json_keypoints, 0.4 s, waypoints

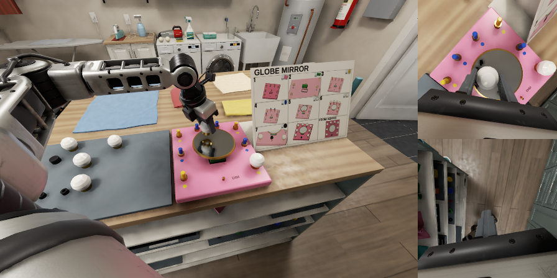R 272 -400 1013, 15 -9 -98, -50 -87 0, 0. L 480 241 1022, 32 -12 -94, -34 -94 0, 45. Base. Head 28 43. Camera 113 39 1351, 65 34 -68, 47 -88 0
{"right": {"points": [253.0, -390.1, 1130.7, 276.5, -391.8, 1012.6, 266.5, -409.1, 1012.6]}, "left": {"points": [441.4, 254.9, 1134.6, 468.6, 210.4, 1021.7, 490.7, 271.5, 1021.7]}, "base": [0.0, 0.0, 0.000], "head": [0.489, 0.749]}

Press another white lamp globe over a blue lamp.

{"right": {"points": [252.9, -390.3, 1130.3, 276.4, -391.9, 1012.2, 266.4, -409.3, 1012.2]}, "left": {"points": [496.7, 152.9, 1127.2, 525.9, 112.9, 1014.5, 544.7, 164.6, 1014.4]}}
